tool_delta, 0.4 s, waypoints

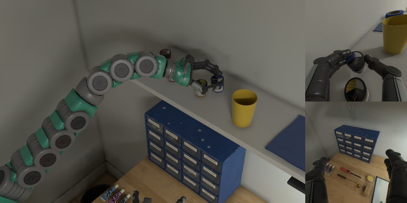R -34 1036 694, 29 36 88, 95 -6 -29, 126, tips 0 -75 146, 12 74 147, -12 74 147. L 164 824 998, 95 32 1, -9 31 -95, 31, tips 0 25 145, 12 -18 145, -12 -27 147. Camera 2204, -3 67 74, 100 5 0

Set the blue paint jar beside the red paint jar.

R500501500500500500500 L471425491525492491485t500491498i500501500m500512497
